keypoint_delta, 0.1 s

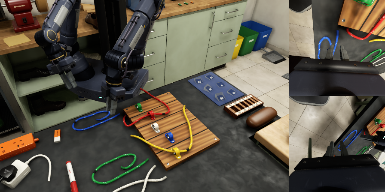R -333 587 793, 33 91 -25, 91 -38 -17, 20. L -152 647 691, -17 95 -24, 64 -8 -76, 20. Camera 1558, -1 64 77, 100 1 0

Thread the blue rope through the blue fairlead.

R500500500 L497509495494500505502499499
